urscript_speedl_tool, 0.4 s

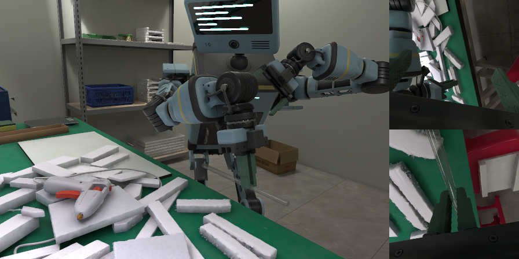R 126 256 559, 16 96 -21, 78 1 63, 9. L 211 110 865, -66 64 -38, 70 72 -1, 110. Camera 337, 1 24 97, 100 -3 0

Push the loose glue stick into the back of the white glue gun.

speedl(in_tool([0.172, -0.062, -0.096, 0.11, 0.00, 0.42]), a=5) # right
rq_move(255) # right
speedl(in_tool([-0.004, -0.009, 0.036, 0.04, 0.02, 0.02]), a=5) # left
rq_move(0) # left
